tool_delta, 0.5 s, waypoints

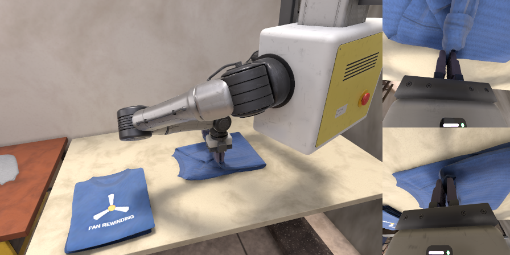R 35 604 1025, 0 100 0, 98 0 22, 8. L 80 604 818, 0 100 0, 98 0 22, 8. Base. Camera 688, -3 49 87, 100 6 0

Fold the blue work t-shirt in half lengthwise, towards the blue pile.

R499472524500500500498 L500472524500500500498
